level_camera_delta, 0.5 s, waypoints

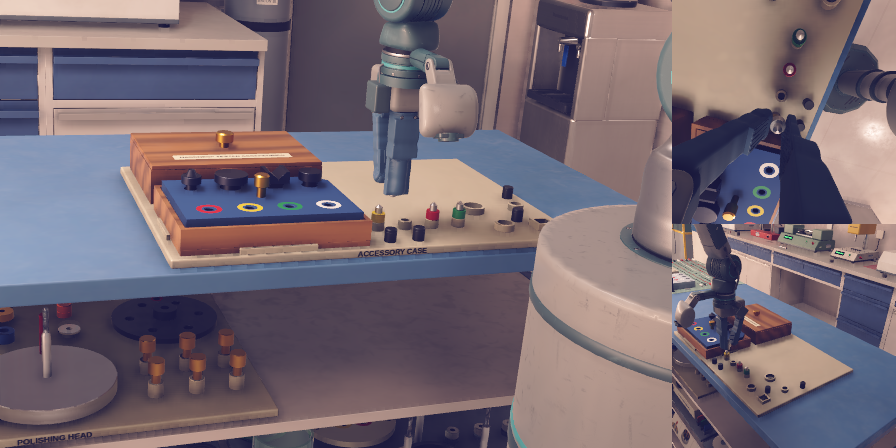R 106 377 1261, 1 100 0, 34 0 -94, 16. Base. Camera 455, 3 33 94, 100 -8 0

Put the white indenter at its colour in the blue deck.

R424487462500500500494
